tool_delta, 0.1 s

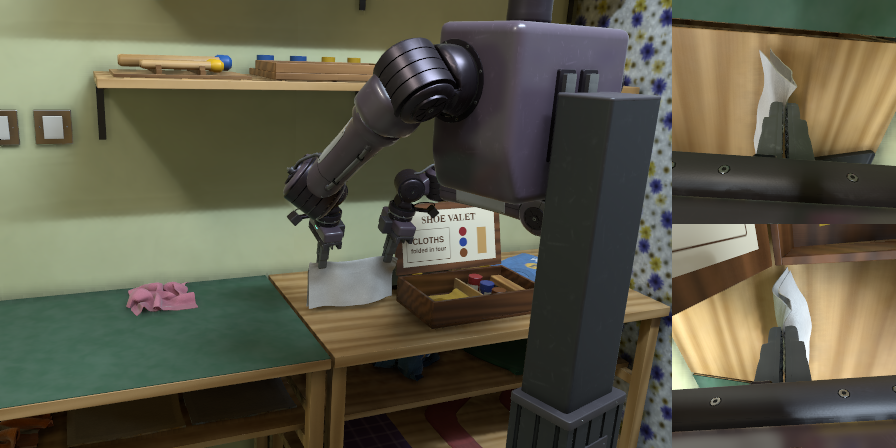R 153 524 1577, -19 96 20, 35 26 -90, 2. L -16 522 1510, -7 96 27, -36 -27 89, 2. Base. Camera 662, 1 27 96, 100 -4 0

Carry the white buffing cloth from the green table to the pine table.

R493524513500500500498 L508474512500500500503 B500500500
